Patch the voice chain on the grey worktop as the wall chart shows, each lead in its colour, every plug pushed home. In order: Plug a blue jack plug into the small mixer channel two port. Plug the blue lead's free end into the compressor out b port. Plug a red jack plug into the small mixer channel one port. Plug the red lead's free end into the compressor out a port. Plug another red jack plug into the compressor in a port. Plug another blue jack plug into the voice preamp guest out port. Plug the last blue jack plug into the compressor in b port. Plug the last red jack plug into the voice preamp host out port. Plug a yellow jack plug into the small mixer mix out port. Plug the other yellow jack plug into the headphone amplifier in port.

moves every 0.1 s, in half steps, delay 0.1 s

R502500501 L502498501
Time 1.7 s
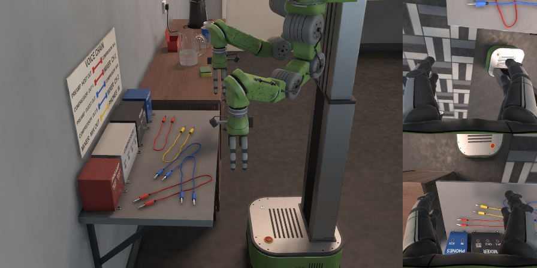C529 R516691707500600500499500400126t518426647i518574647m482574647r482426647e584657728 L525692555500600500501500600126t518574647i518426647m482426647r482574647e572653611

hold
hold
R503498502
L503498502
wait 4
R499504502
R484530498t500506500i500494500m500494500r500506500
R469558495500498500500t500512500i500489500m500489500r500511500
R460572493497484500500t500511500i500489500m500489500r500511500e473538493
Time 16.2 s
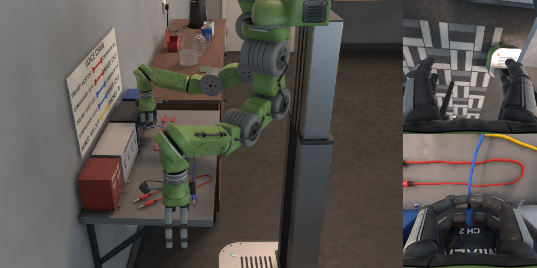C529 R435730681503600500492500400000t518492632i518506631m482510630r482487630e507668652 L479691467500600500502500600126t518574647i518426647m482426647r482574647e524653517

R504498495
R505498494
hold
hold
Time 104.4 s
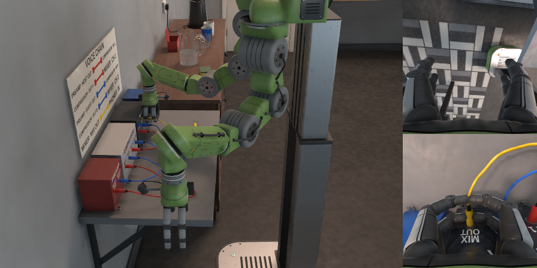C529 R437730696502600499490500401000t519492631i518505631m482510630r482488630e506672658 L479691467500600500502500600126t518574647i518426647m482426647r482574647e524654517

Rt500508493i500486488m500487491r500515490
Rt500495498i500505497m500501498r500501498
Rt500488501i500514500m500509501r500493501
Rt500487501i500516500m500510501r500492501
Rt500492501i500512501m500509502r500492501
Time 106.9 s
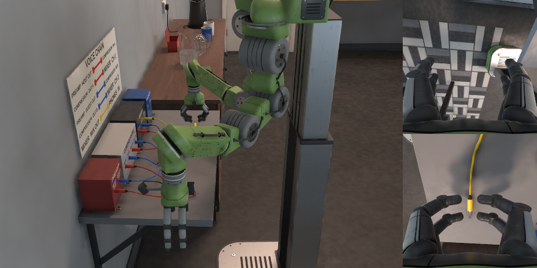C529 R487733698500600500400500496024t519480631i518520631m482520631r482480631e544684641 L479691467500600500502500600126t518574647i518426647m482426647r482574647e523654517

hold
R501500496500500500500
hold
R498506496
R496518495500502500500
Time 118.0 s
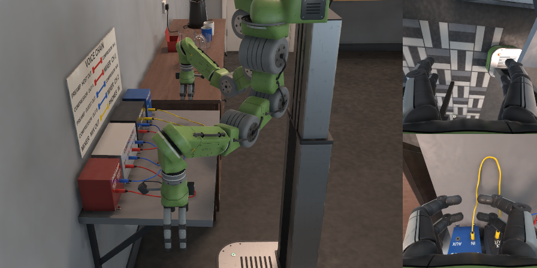C529 R479713718499600500488500401025t518480630i518520631m482520630r482480631e529672657 L479691467500600500502500600126t518574647i518426647m482426647r482574647e523654517

hold
hold
hold
hold
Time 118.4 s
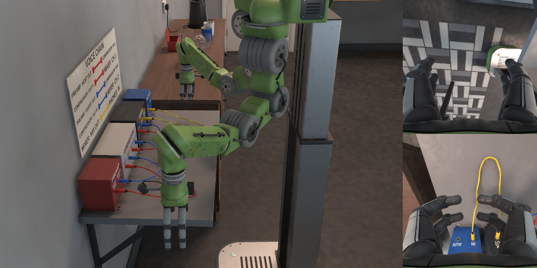C529 R478713718499600500488500401025t518480630i518520631m482520630r482480631e529672657 L479691467500600500502500600126t518574647i518426647m482426647r482574647e523654517

hold
hold
hold
hold
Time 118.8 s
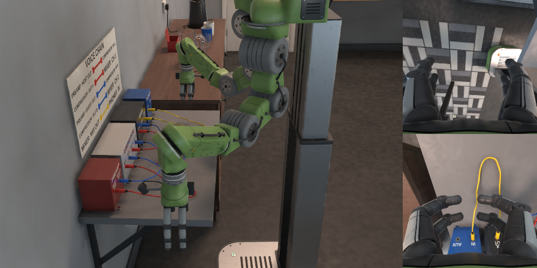C529 R478713718499600500488500401025t518480630i518520631m482520630r482480631e529672657 L479691467500600500502500600126t518574647i518426647m482426647r482574647e523654517

hold
hold
hold
hold
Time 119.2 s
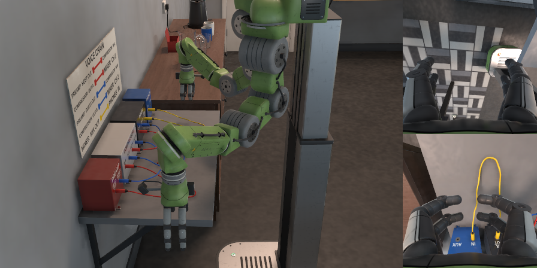C529 R478713718499600500488500401025t518480630i518520631m482520630r482480631e529672657 L479691467500600500502500600126t518574647i518426647m482426647r482574647e523654517

done
